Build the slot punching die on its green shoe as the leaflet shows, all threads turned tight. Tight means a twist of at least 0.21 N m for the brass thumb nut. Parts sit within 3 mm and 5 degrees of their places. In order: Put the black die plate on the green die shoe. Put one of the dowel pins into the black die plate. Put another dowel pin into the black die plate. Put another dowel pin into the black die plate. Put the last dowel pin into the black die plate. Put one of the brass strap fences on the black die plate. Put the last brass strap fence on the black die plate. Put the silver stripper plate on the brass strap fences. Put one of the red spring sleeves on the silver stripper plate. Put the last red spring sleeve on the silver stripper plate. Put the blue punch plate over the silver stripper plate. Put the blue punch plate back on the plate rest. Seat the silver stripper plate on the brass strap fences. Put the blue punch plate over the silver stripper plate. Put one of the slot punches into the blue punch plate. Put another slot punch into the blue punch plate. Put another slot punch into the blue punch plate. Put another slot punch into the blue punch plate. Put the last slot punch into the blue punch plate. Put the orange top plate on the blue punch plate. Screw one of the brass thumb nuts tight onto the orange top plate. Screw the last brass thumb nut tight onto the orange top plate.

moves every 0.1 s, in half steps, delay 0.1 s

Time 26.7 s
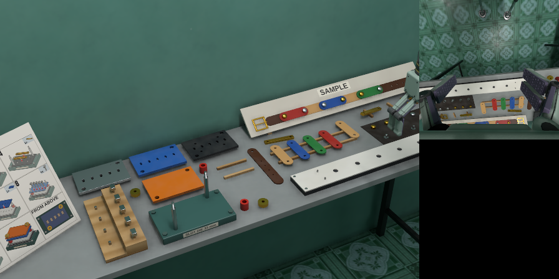C535 R621690519500600500404500472120e699658483

hold
B502502500
B509507500
B518514500
B527521499
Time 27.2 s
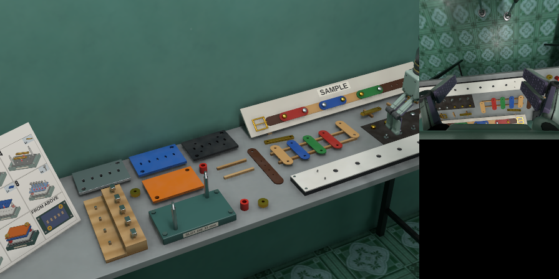C535 R618690521500600500404500472120e695658485

B534526499
B541532499
B545535499
B550539499
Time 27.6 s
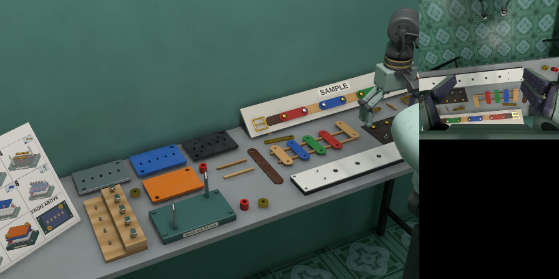C535 R601690534500600500404500472120e678658498

B551540499
B553541499
B551540499
B549538499
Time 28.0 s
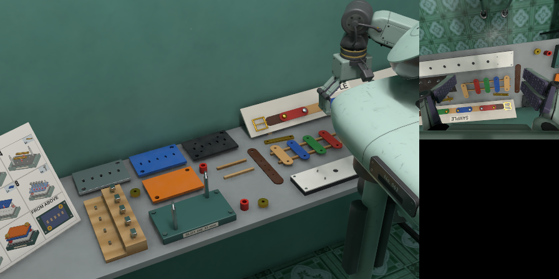C535 R579690551500600500404500472120e656658514

B545534498
B538529499
B531524499
B524519500
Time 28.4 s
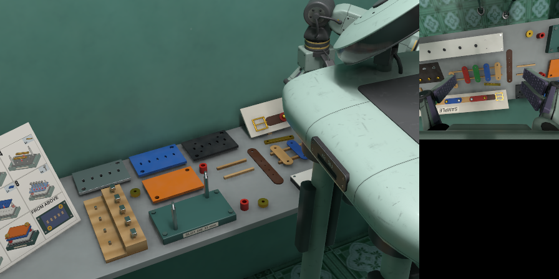C535 R563690563500600500404500473120e642658524

B516512500
B506505500
hold
hold
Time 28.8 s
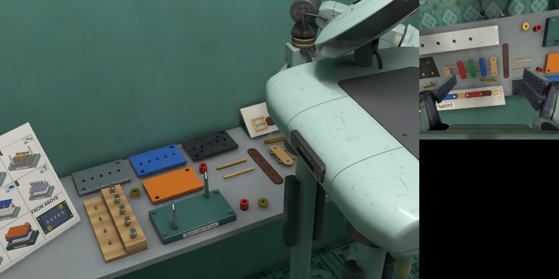C535 R558690567500600500404500473120e635658530

hold
hold
hold
R481512506500502500489
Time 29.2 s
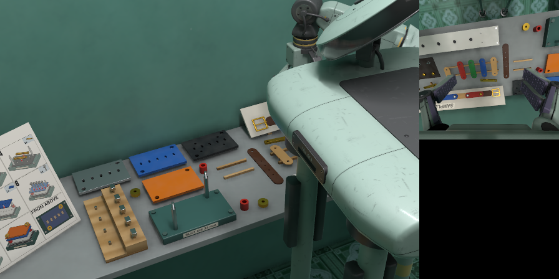C535 R558690567500600500404500473120e635658529

R459526515500508500500
R435542525500518500500
R420554532500530500500e449492563
R411562535500542500500e441514582
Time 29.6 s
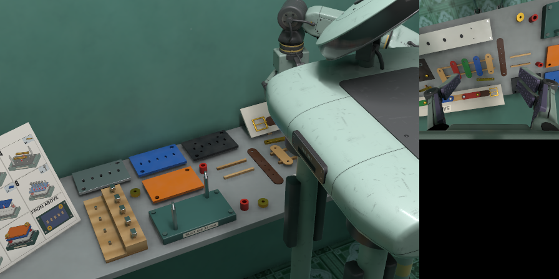C535 R545698572501600500401500485109e627656539

R402566536500552500500e430528590
R402566536501558502500e427538587
R402566536503564501500e424530575
R405568537503566501500e420524564
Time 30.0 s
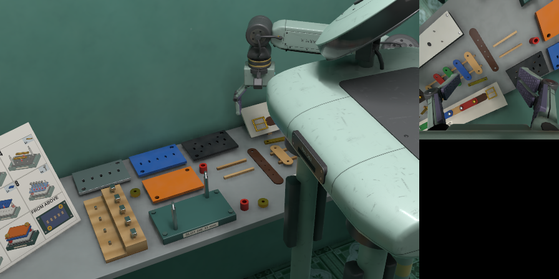C535 R524713579501600499404501528109e611661557

R407570537502568499500e417536563
R406572535500572500500e417534554
R406576535501574502500
R418576531503568501500
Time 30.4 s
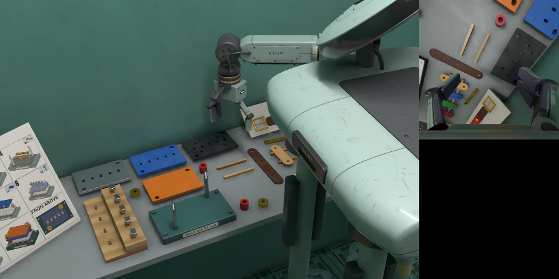C535 R505728587501600498430502572109e592667569

R427574528502562499500
R450562520503544501500
R472546511503526501500
R489526506
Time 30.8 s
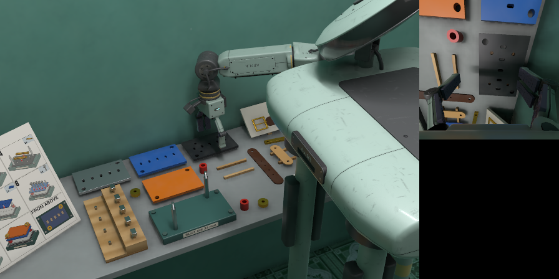C535 R493741591501600499458502591109e581672573

hold
hold
hold
hold
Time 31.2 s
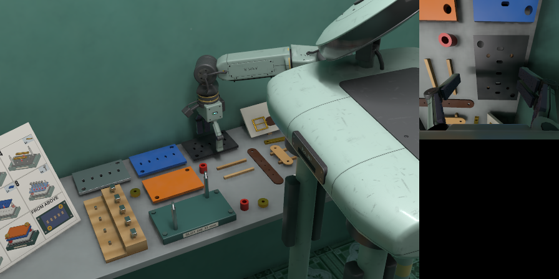C535 R493743591501600499459501591109e580672574

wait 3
R497510509
R492518520501500502500
R491522524
R493522523
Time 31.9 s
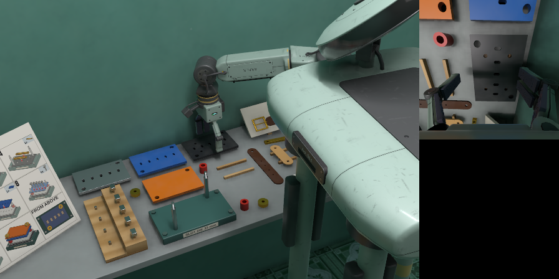C535 R492745594500600499459501591109e579674575

R496524514
R497524505
R500514500503500501500
hold
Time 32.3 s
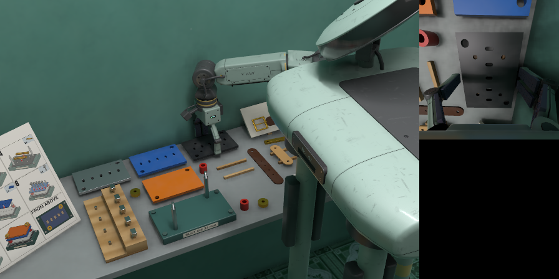C535 R491750597500600499459501591109e578677575

hold
R500500500500500500481
hold
hold
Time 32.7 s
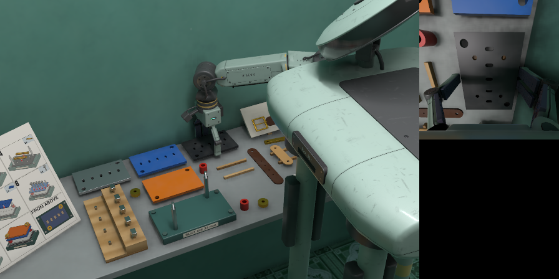C535 R491750597500600500459500591105e578677575

hold
hold
hold
hold
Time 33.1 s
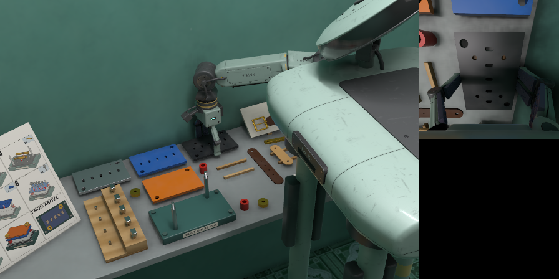C535 R491750597500600500459500591104e578677575

hold
R499476498
R498452492
R493426466
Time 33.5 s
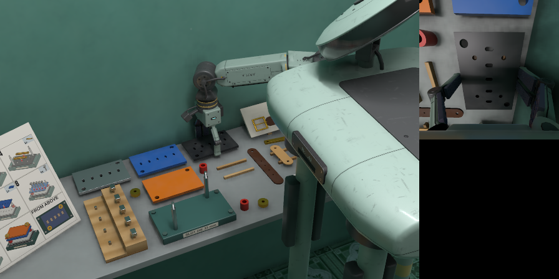C535 R491748596500600500459500591104e579675575

R490412438
R486418412500500500500
R483432396e494482496
R482442386e487494500
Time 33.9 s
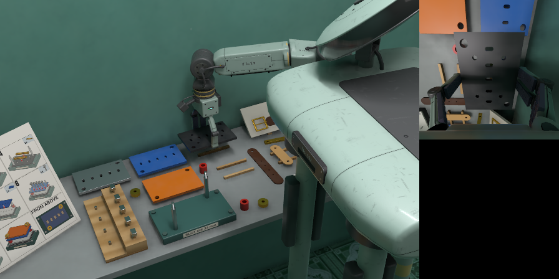C535 R489732582500600500460500591104e579667572

R482450386e479490500
R480454380e468500504
R481460382498502501500e461496502
R479466378
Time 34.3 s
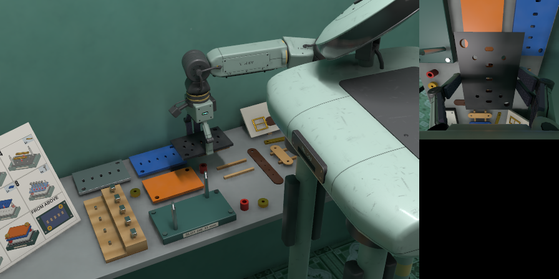C535 R485723557500600500460500592104e573666573

R479470378e441488498
R481474376500500500500e427502503
R480482380
R482492394e428492492
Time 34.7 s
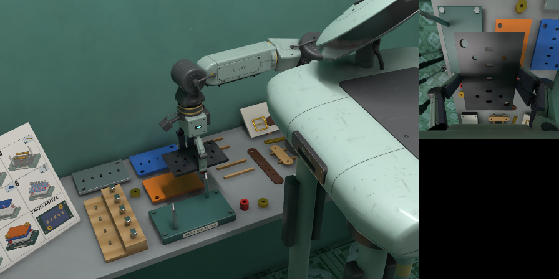C535 R481718531500600501461499592104e559663572

R486502412e430518498
R490514444e450526502
R494520475
R498512492
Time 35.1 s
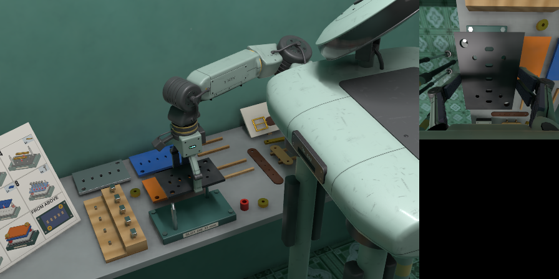C535 R478721515500600500460500592104e548667572

hold
hold
hold
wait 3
R502500499
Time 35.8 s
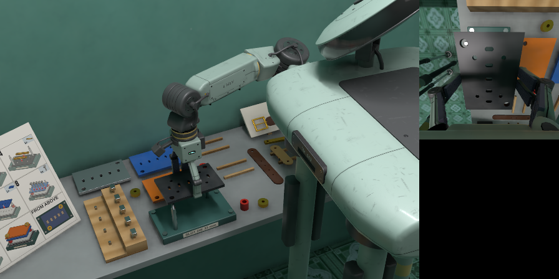C535 R478722515500600500461500592104e548667572

R502506499
R502512499
R500514500
R499518498
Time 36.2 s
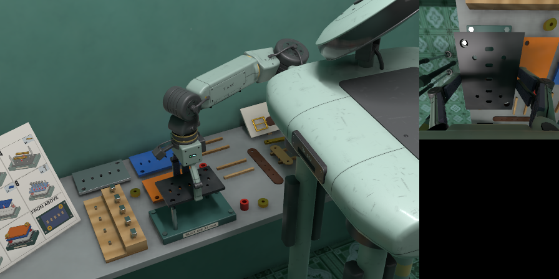C535 R478725515500600500461500592104e548668572

R499522498
R502528499
R502536499
R500544500500500500500
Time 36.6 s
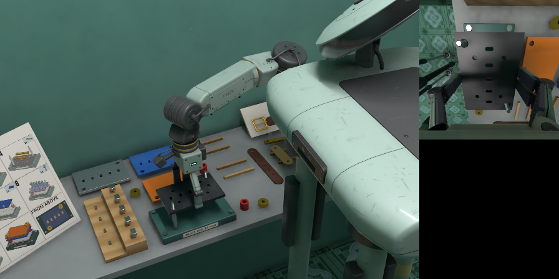C535 R478732514500600500461500592104e547670573

R500546500
R500544500
R500540500
R500528500
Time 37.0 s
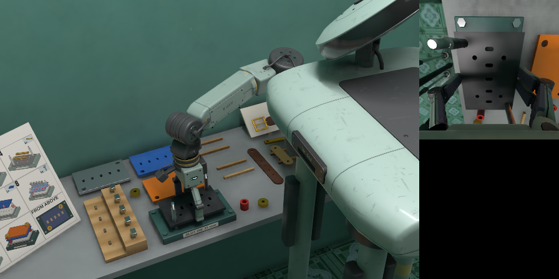C535 R478744514500600500461500592104e546676574

R500514500
hold
hold
R500502500502500499510
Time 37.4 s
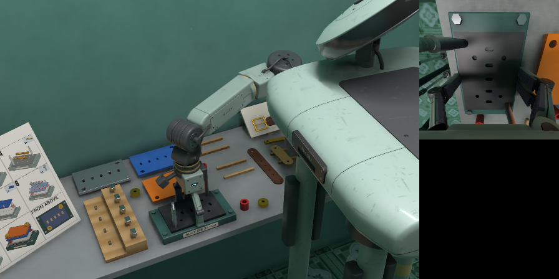C535 R478746514500600500461500592104e545677574

R500502500502500499509
R502500499500500500500
hold
hold
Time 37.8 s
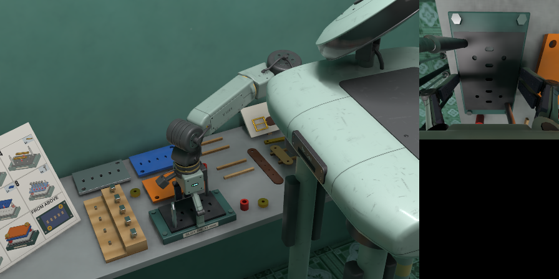C535 R478746514500600500461499592113e545677574

hold
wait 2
R497482499
R488464495
R466454486
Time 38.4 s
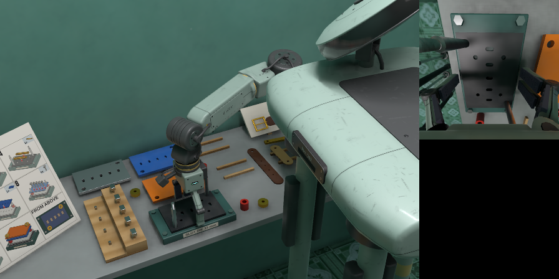C535 R477743514500600500461500592113e545675574

R439452474
R414456463
R399464455500500500460
R392474453500500500460
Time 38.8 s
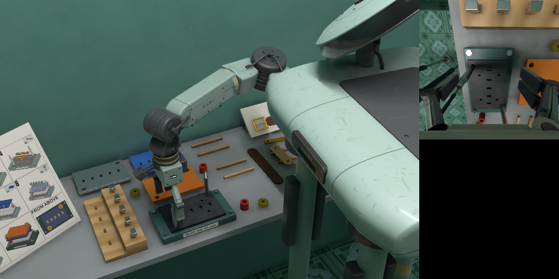C535 R460733506500600500461500592111e528671567

R390482452500500500460
R390494452501500502460
R392504451501500502460
R402524458501500502460
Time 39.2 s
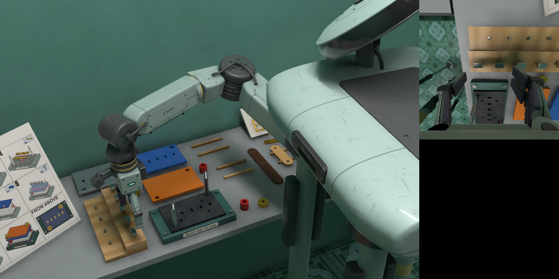C535 R440731497501600500461500592084e511670556

R417540464499500503460
R447548479499500503460
R476544491501502504460
R493528498501500502467
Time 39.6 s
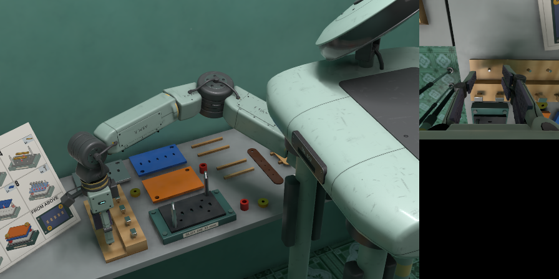C535 R424740491501600500461500592043e497677545

R498510501501500502500
hold
hold
hold
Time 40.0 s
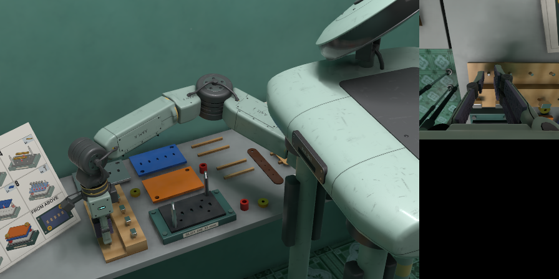C535 R424741491500600500461500592020e497677545

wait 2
R499510498
R499522498
R499524498
R500518500
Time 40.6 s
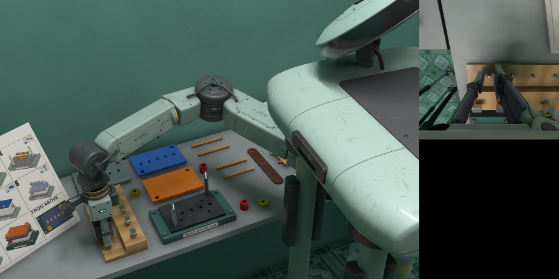C535 R424745490500600500461500592019e496679545

R500510500
hold
hold
R500500500500500500480
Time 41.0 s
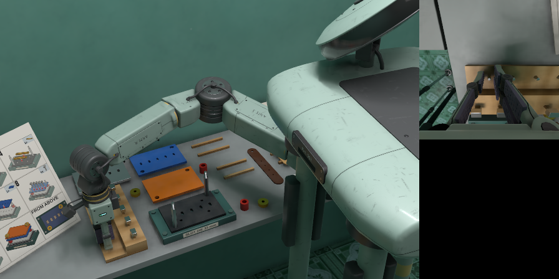C535 R424746490500600500461500592019e496679545

hold
hold
hold
hold
